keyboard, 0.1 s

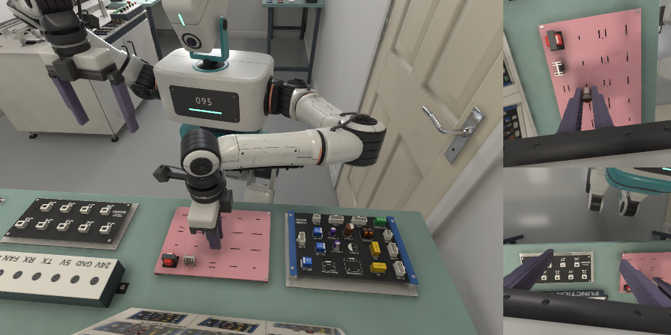R -346 342 524, 0 100 0, 97 0 -25, 128. L -88 532 325, 0 100 0, 8 0 100, 17. Base. Camera 583, -1 69 73, 100 1 0

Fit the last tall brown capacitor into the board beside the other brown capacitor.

L> d20 r10 s1 x7
